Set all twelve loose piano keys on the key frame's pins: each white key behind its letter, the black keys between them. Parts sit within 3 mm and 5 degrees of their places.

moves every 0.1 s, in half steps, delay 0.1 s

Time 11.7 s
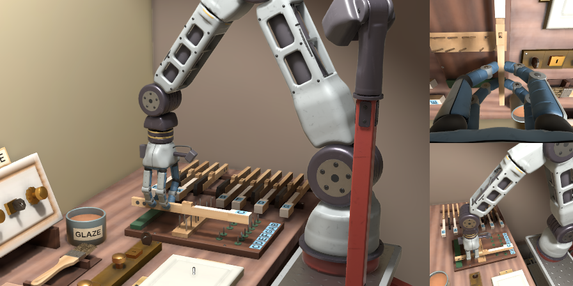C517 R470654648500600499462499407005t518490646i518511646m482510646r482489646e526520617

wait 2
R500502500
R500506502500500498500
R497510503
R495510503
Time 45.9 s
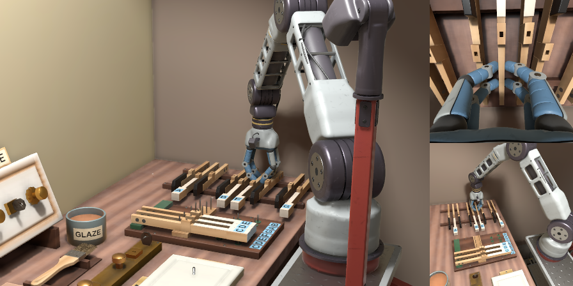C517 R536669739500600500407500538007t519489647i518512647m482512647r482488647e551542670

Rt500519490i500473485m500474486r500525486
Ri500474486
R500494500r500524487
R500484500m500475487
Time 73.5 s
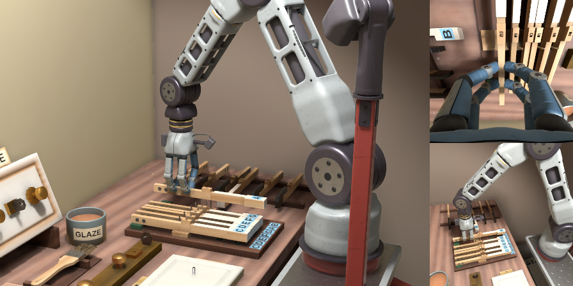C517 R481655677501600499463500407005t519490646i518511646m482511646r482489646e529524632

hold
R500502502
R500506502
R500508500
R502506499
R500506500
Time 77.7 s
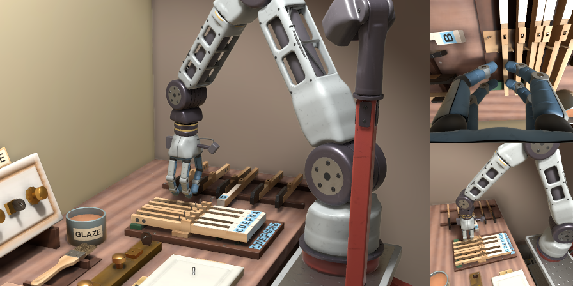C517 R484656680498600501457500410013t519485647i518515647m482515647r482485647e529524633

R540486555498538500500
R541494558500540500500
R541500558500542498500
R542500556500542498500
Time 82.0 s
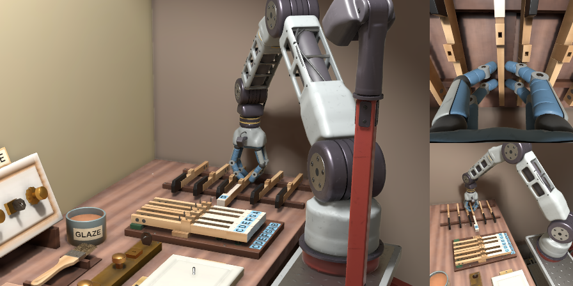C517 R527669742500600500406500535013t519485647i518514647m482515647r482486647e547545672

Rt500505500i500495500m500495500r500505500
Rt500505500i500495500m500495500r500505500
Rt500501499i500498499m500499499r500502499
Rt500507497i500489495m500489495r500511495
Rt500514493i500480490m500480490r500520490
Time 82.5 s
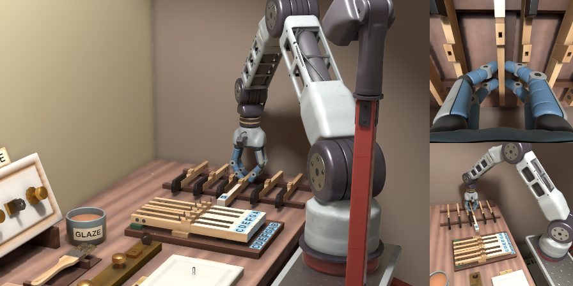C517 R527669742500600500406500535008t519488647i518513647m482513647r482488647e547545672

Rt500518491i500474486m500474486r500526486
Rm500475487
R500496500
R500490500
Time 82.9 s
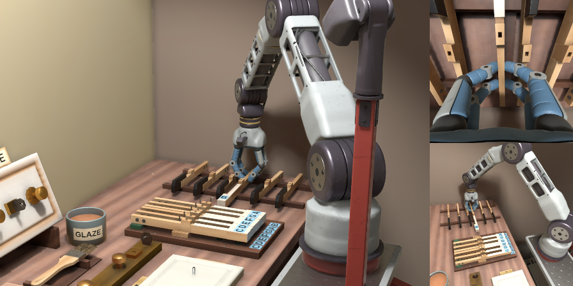C517 R527669742500600500406500535005t519490646i518511646m482511646r482490646e547545672

R500476500
R500462500
R495450495500496500500
R489444485500488500500
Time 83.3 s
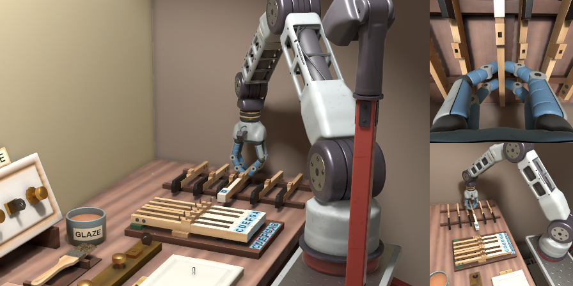C517 R527662742500600500406500534005t519490646i518511646m482511646r482490646e547542669

R478446472500478500500
R471454460500470500500
R463468452498464500500
R464476448498460500500
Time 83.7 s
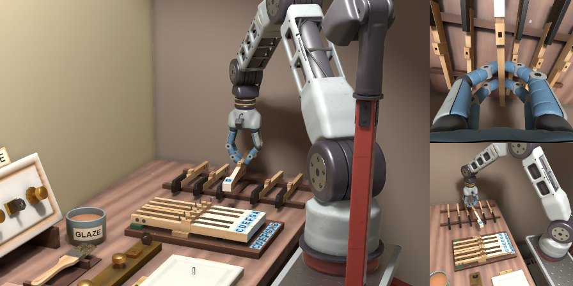C517 R522653734500600500401500516005t519490646i518511646m482511646r482490646e546535661

R462486447498460500500
R462494447500460500500
R459500449500460500500
R462500447498460501500
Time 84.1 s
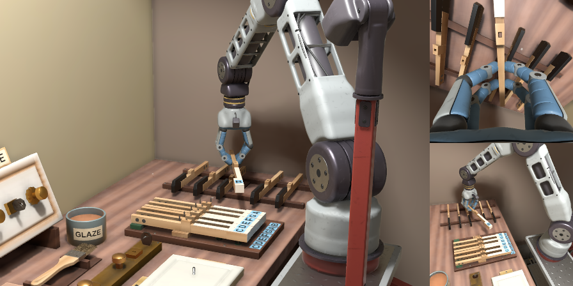C517 R515651725500600500400500490005t519490646i518511646m482511646r482490646e544532655

R462500447498460501500
R462500447500460500500
R461500449500460500500
R461498449498460500500
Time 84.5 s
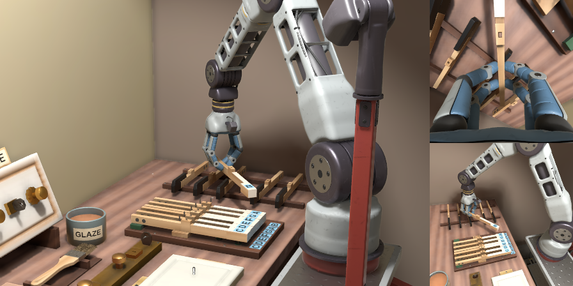C517 R507651714500600500407500463005t519490646i518511646m482511646r482490646e541529650

R461500449498460500500
R462500447500460500500
R462500447500460502500
R462500447498460500500
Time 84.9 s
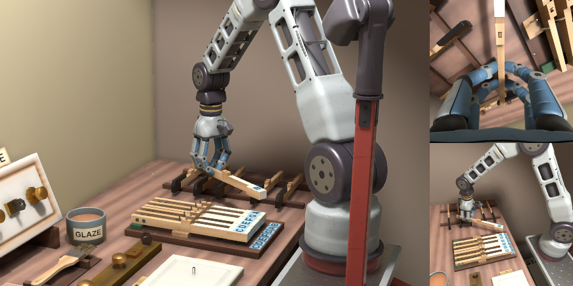C517 R499651704500600500421500438005t519490646i518511646m482511646r482490646e537526644

R462502447498460500500
R464502448500460500500
R463504450500462500500
R463506450500462500500
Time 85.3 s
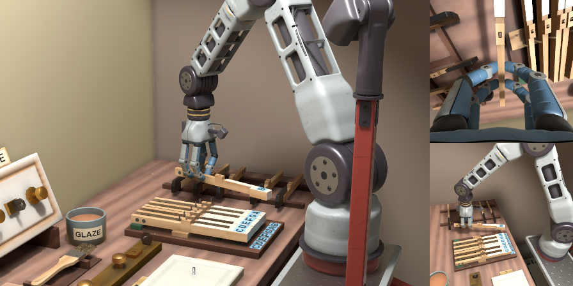C517 R491652693501600500442500419005t519490646i518511646m482511646r482490646e534525639

R466508454498466500500
R474510465498472500500
R483512477500482500500
R492508490
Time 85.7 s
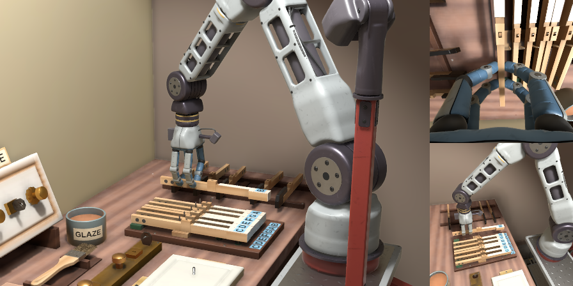C517 R485654685501600499462500408005t519490646i518511646m482511646r482490646e531524635

R499506498
hold
R500504500
hold
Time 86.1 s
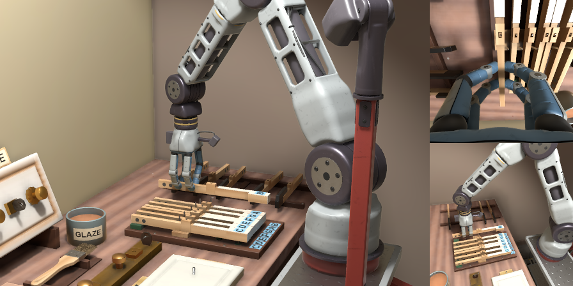C517 R484655684501600500463500407005t519490646i518511646m482511646r482490646e530525635

hold
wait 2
R500504500
R500508502500502500500
R500510502
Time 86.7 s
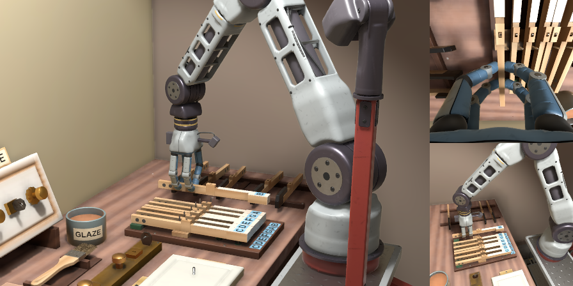C517 R484656684501600500463500407005t519490646i518511646m482511646r482490646e529525635

R500508502
R500508500
R500510500
R500512500
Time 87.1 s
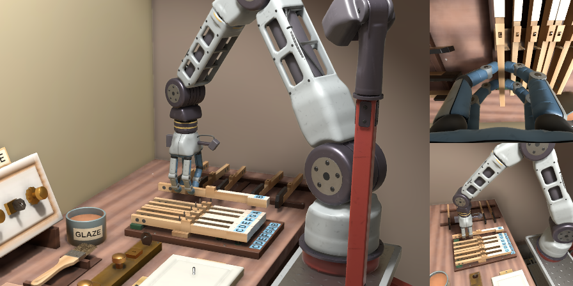C517 R484658684501600500462500407005t519490646i518511646m482511646r482490646e528526636

R500512500
R500512498
R500510498
R500512500501500502500
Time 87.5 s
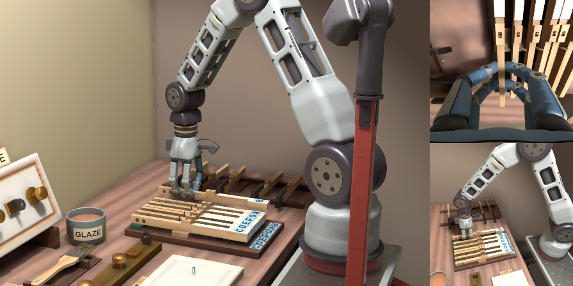C517 R484660684501600500462500407005t519490646i518511646m482511646r482490646e527527637

R502512500
R502512500501500502500
R500510500501500502500
hold
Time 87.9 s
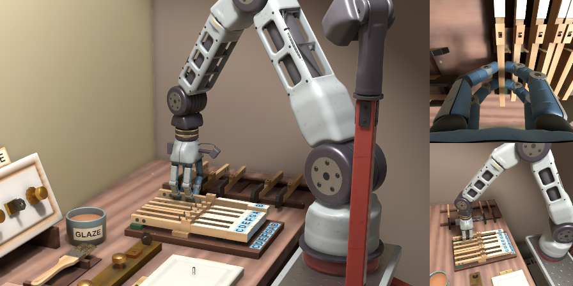C517 R484663684499600501462500407005t519490646i518511646m482511646r482490646e527527638

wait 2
Rt500510495i500484493m500485493r500515493
Rt500502499i500497499m500497499r500503499
Rt500499500i500501500m500501500r500499500
hold
Rt500499500m500501500
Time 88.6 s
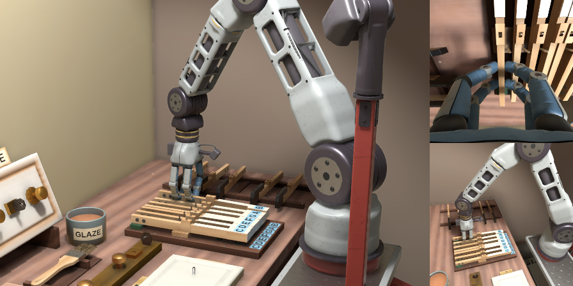C517 R484663684499600501462500407009t519488646i518513647m482513646r482488647e527527638

Ri500500499r500499500
Rt500498500i500502500m500502500r500498500
Ri500502499
Ri500502500
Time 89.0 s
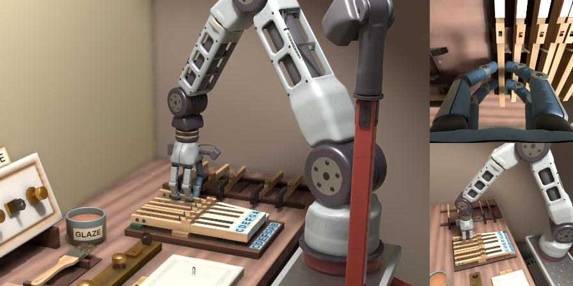C517 R484663684499600501462500407012t519486646i518514646m482514646r482486647e527527638

Rt500499500r500498500
Rt500499500
Rt500499500m500501500
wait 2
R500490500t500501500m500499500r500501500
R502478500500502500500t500504499i500495498m500494498r500507498
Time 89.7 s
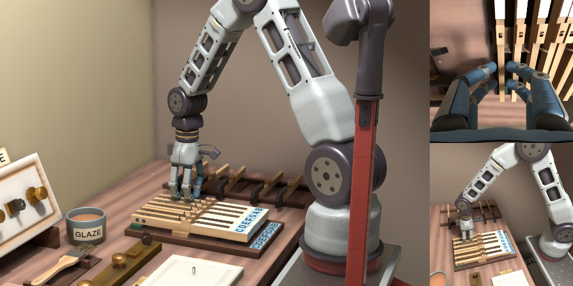C517 R484663684499600501462500407015t519485646i518515646m482516646r482484647e527527638

R501468502500508502500t500501500i500500501m500499500r500501500
R501464504500518500500t500499500
R502468509500530500500i500502501r500497501
R503476511500540500500
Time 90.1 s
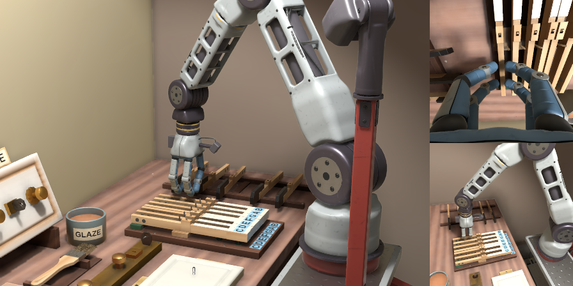C517 R484657685498600501457500410012t519486646i518514646m482513646r482487646e530525636

R504486517498554500500
R505494520498564500500
R504500524500572500500
R507500522500578500500
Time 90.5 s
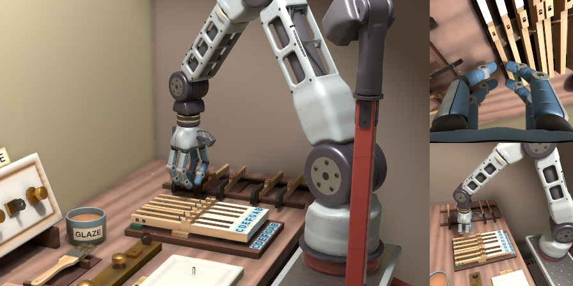C517 R485654688499600501428500431014t519485646i518515646m482514646r482485647e531525636

R506500524500582500500
R506500526500582500500
R506502526500582500500
R506502524500582500500
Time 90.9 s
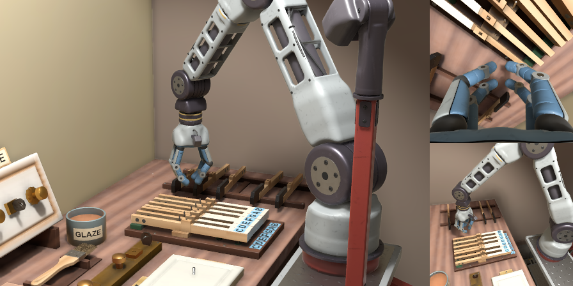C517 R486654693500600501401500487014t519485646i518515646m482514646r482485647e531526639

R506500524500582500500
R506498524500582500500
R506500524500582500500
R506500526500582500500
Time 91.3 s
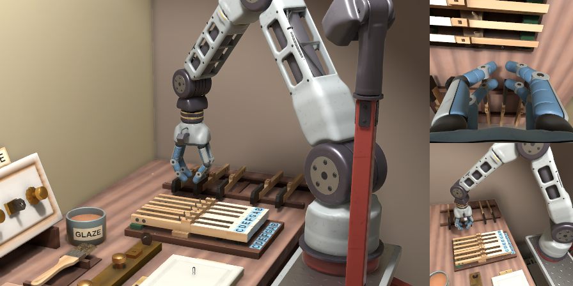C517 R488654698500600501407500537014t519485646i518515646m482514646r482485647e531527641

R506500526500582500500
R506500526500582500500
R506500524500582502500
R506500524500582502500
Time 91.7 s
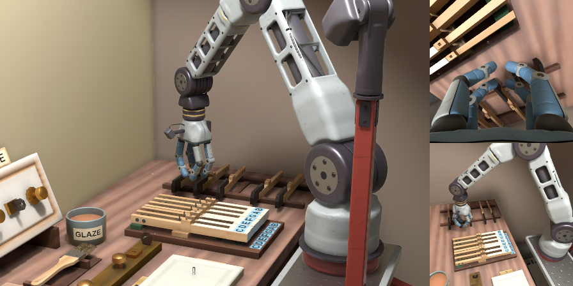C517 R489654704501600500448500586014t519485646i518515646m482514646r482485647e531529645

R506498524500582500500
R506502524500582500500
R506500524500582500500
R506500526500582500500
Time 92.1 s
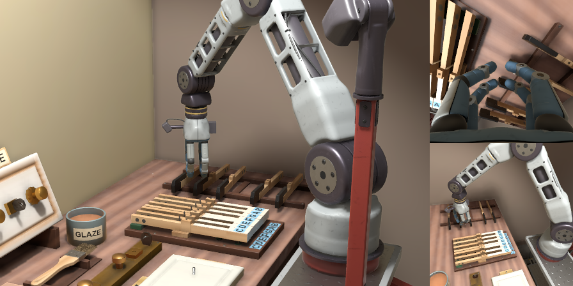C517 R490654708501600500496500600014t519485646i518515646m482514646r482485647e532530647

R504500524500582500500
R506500524500582500500
R506500524500582500500
R506500526500582500500
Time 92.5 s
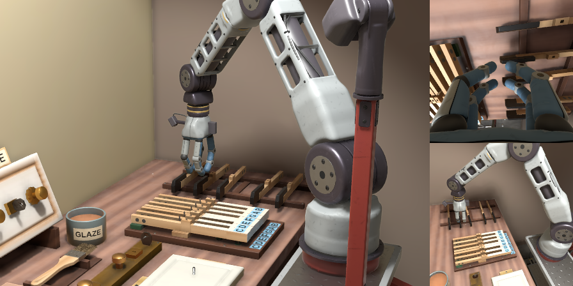C517 R491654713501600500552500586014t519485646i518515646m482514646r482485647e532532650

R506500526502582500500
R506500524502582500500
R506500524500582500500
R506500524500580500500
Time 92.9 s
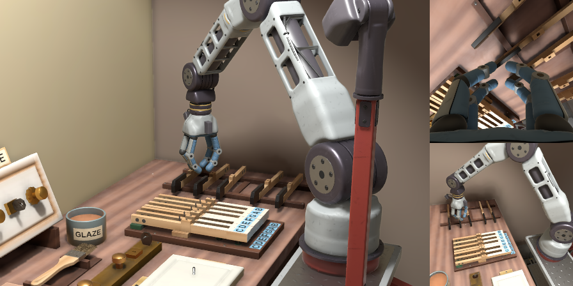C517 R493654719500600500593500537014t519485646i518515646m482514646r482485647e532534654

R506502524500576500500
R505504522500570500500
R504510517500560500500
R502512515500550500500
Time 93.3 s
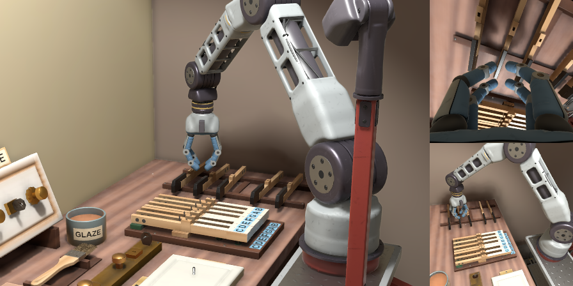C517 R494654723500600500600500491014t519485646i518515646m482514646r482485647e533536656

R503514511500536500500
R502516507500526500500
R501514502
R500512502
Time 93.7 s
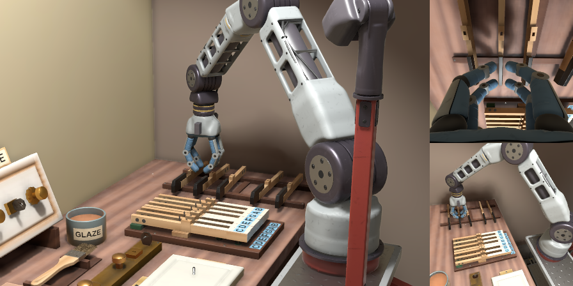C517 R495657725500600500593500464014t519485646i518515646m482514646r482485647e532538658

R500508500
hold
R500502500
hold
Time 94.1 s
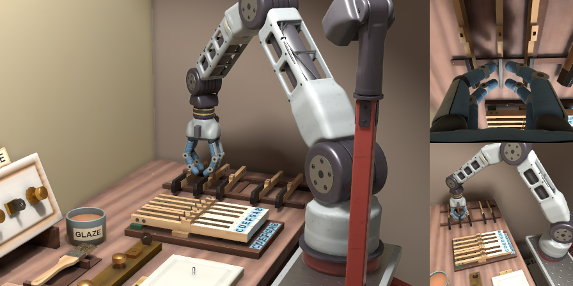C517 R495659725500600500593500462014t519485646i518515646m482514646r482485647e532539659

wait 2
R498510500
R498522501
R498528501
R500522500
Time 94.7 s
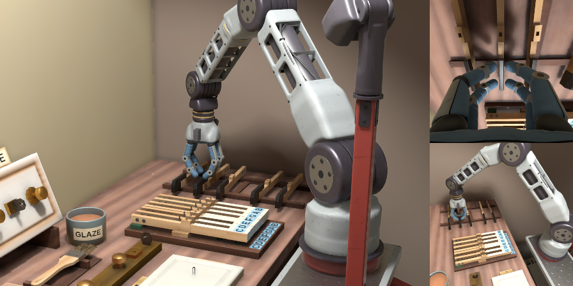C517 R494662726500600500593500462014t519485646i518515646m482514646r482485647e531541660

R500518500
R500512500
R500506500
R500502500
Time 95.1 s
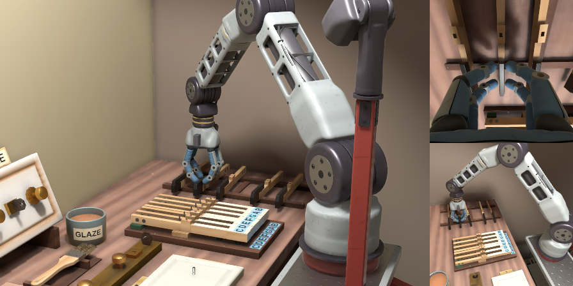C517 R494665726500600500593500462014t519485646i518515646m482514646r482485647e530542661

hold
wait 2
Rt500503500i500497500m500497500r500503500
Rt500504500i500495500m500496500r500505500
Rt500504500m500496500
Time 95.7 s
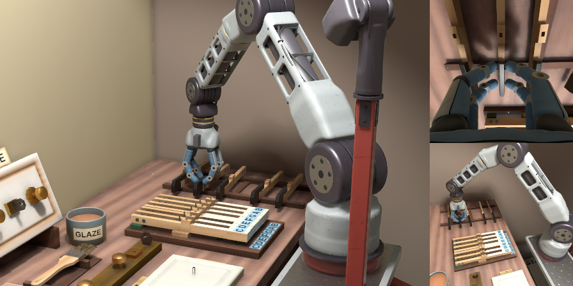C517 R494665726500600500593500462012t519486646i518514646m482513646r482486647e530542662

Rt500504500i500495500m500496500r500505500
Rt500502500i500500499m500501500r500500499
Rt500506498i500490496m500490496r500510496
Rt500512494i500481490m500481490r500519490
Rt500517491i500474486m500474486r500526486
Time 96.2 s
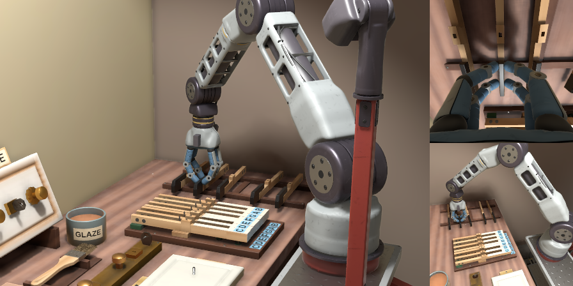C517 R494665726500600500593500462006t519489647i518512646m482512647r482489646e530542661

R500496500
R500490500
R500478500i500476487r500524487
R500464500
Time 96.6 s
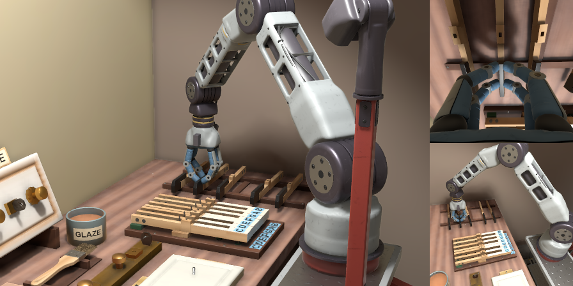C517 R494664726500600500593500462003t519490646i518510646m482510646r482490646e531541661

R500452492502496500500
R500446477500488498500
R500446459500478498500
R502456443500470500500
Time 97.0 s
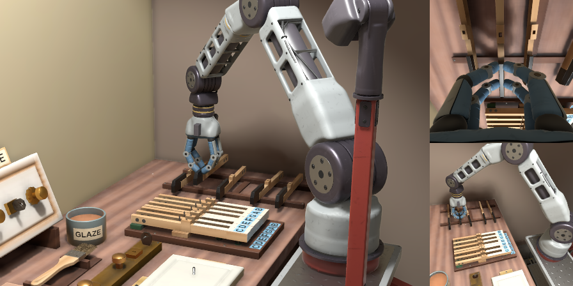C517 R494656724500600500594500465003t519490646i518510646m482510646r482490646e532537657

R505468431500464500500
R502478424500460500500
R502488424500458500500
R502494424500458500500
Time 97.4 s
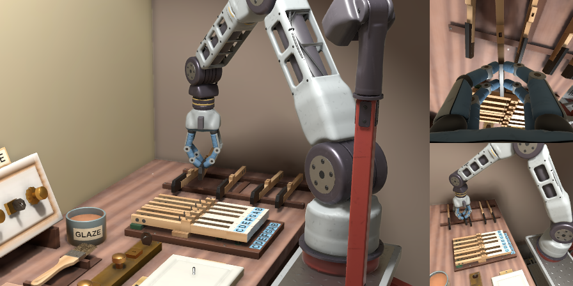C517 R495648711500600500599500489003t519490646i518510646m482510646r482490646e535528646

R502500424500460500500
R502500424500460500500
R502500424500460500500
R502500426500458500500
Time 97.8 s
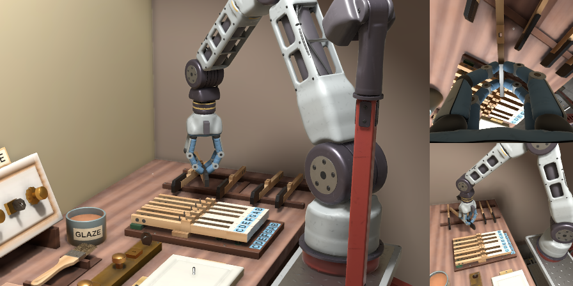C517 R495648695500600501598500518003t519490646i518510646m482510646r482490646e537522636

R502498426500458500500
R502500424500460500500
R504500425500460500500
R504500425500460500500
